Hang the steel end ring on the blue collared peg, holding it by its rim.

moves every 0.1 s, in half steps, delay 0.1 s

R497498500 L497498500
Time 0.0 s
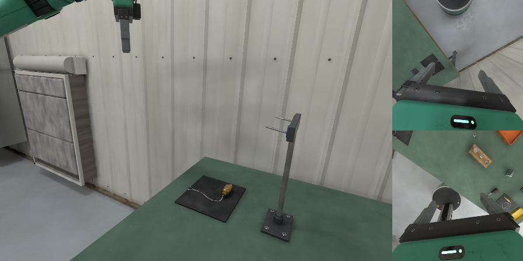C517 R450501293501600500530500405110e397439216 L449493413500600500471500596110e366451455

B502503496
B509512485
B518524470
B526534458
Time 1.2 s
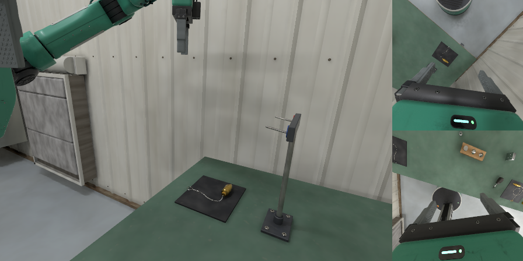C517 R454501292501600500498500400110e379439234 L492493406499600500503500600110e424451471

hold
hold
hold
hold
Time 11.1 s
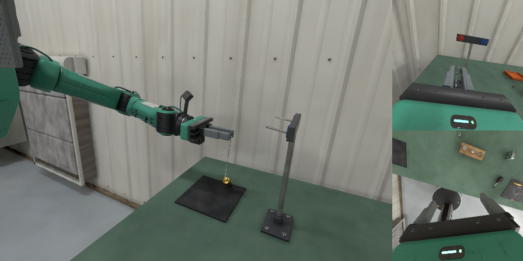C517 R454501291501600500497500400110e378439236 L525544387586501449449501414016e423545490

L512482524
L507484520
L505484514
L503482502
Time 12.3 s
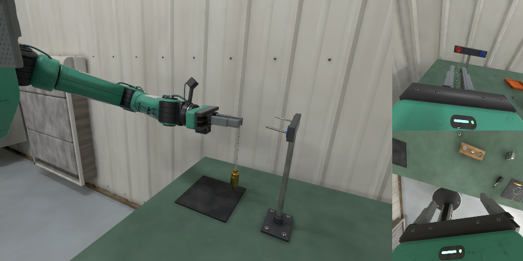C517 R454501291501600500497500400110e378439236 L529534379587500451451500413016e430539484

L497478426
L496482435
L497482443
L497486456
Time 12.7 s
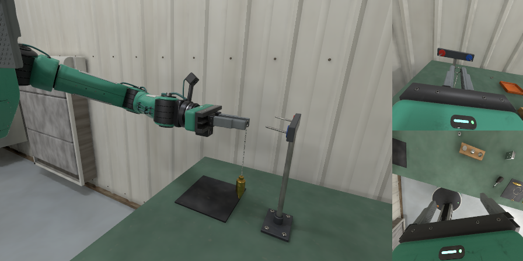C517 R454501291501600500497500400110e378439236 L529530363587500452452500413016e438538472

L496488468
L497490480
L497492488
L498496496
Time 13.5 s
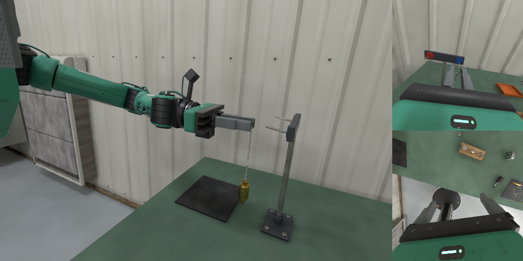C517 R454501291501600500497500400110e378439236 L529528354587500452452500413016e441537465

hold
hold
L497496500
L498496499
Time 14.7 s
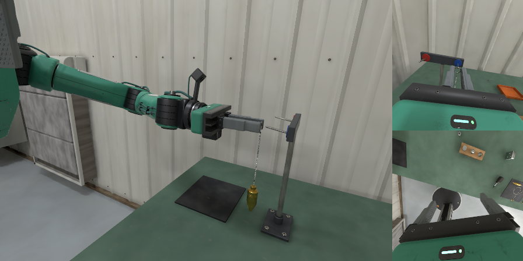C517 R454501291501600500497500400110e378439236 L534528351587500451451500413016e443536460

L519498491
L516498492
L512500494
L509502494
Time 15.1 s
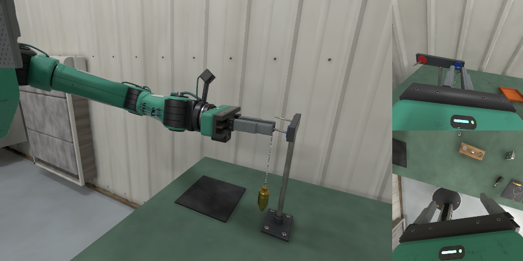C517 R454501291501600500497500400110e378439236 L538528348587500451451500413016e444535456

L507502498
L503502500
L502502501
L499500502
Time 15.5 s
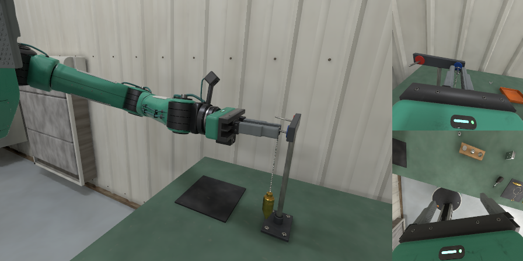C517 R454501291501600500497500400110e378439236 L541529347587500451451500413016e445536454

hold
L496498502
hold
hold
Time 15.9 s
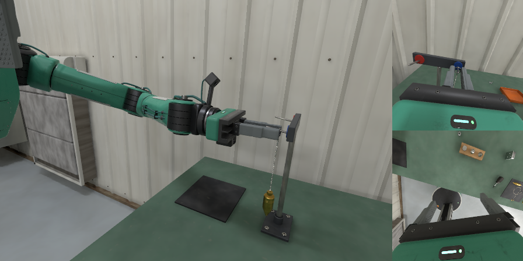C517 R454501291501600500497500400110e378439236 L541530347587500452452500413016e445536454

hold
hold
L498498503500500500516
hold
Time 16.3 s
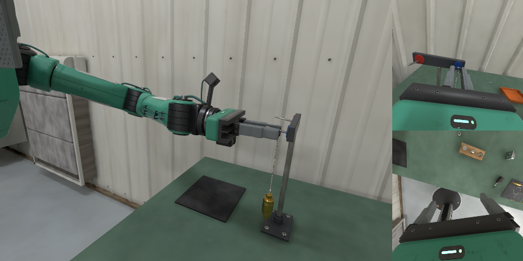C517 R454501291501600500497500400110e378439236 L541530347587500451451500413016e445536454

hold
hold
L496498502500500500512
L491498506
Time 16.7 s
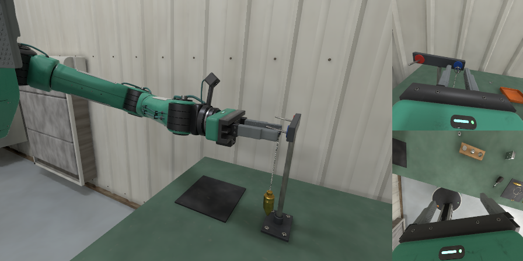C517 R454501291501600500497500400110e378439236 L541530347587500451451500413032e445536454

L483496510
L473496517
L461496523
L450494531
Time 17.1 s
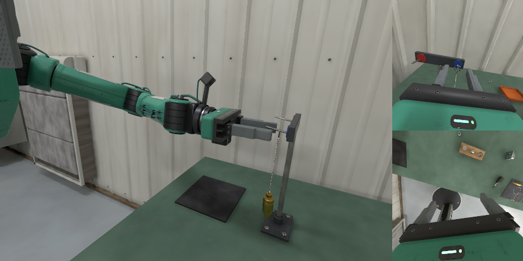C517 R454501291501600500497500400110e378439236 L537530348587500451451500413044e444537457

L441490534
L437488536
L442488532
L452488529
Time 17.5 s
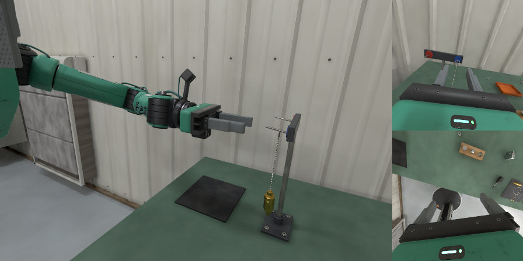C517 R454501291501600500497500400110e378439236 L526528355587500452452500413044e440537467

L464490523
L474492516
L484494508
hold
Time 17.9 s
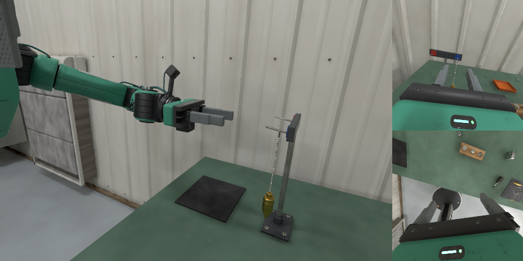C517 R454501291501600500497500400110e378439236 L517526360587500452452500413044e437537473

L496496502
hold
hold
hold
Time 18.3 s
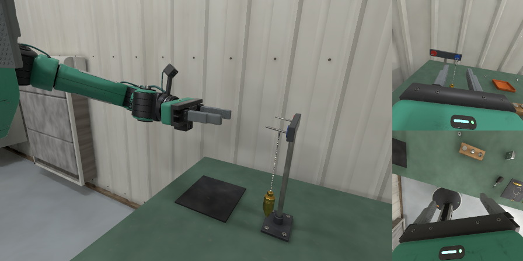C517 R454501291501600500497500400110e378439236 L516526360587500451451500413044e437537474

hold
hold
hold
hold
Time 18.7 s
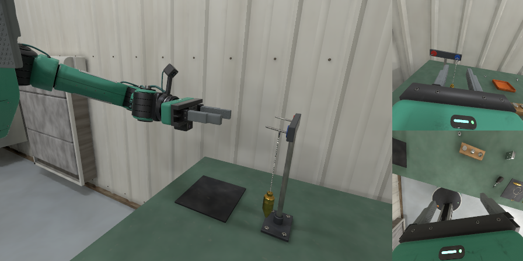C517 R454501291501600500497500400110e378439236 L516526360587500451451500413044e437537474

hold
hold
hold
hold
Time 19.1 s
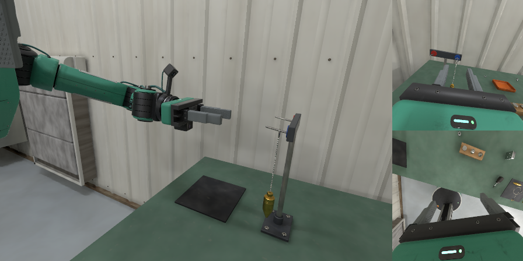C517 R454501291501600500497500400110e378439236 L516526360587500452452500413044e437537474

hold
hold
hold
hold
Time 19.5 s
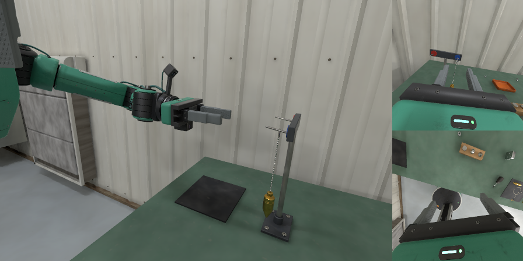C517 R454501291501600500497500400110e378439236 L516526360587500451451500413044e437537474

hold
hold
hold
hold
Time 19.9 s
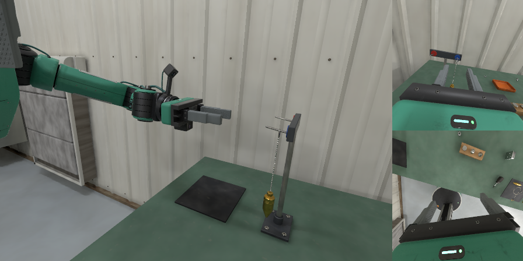C517 R454501291501600500497500400110e378439236 L516526360587500451451500413044e437537474

done
